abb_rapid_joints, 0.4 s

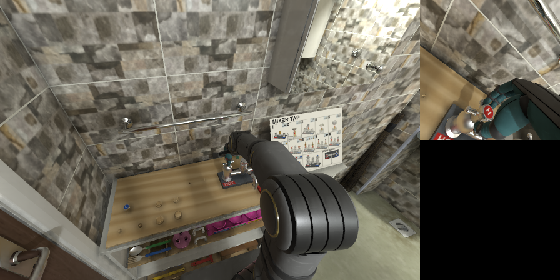R joints -14 1 -25 119 -2 24 3, 482 -74 155, -1 0 -100, 97 -22 -1, 31, tips 13 18 104, 20 61 105, 6 62 105. Torso joints 424. Camera 22 135 668, 75 -21 -63, -27 -96 0
MoveAbsJ [-14.1,0.6,-25.4,118.9,-1.8,24.0,3.1], vmax, fine, tool0;
g_MoveTo 30.9;
Set_thumb [12.8,17.8,104.5];
Set_index [19.8,60.9,105.4];
Set_middle [5.6,61.6,105.3];
Set_torso [424.3];

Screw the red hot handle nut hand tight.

MoveAbsJ [-1.6,8.6,-24.9,110.3,45.0,44.0,-74.9], vmax, fine, tool0;
g_MoveTo 31.3;
Set_thumb [13.2,18.3,104.5];
Set_index [20.0,60.5,105.0];
Set_middle [5.2,61.5,105.4];
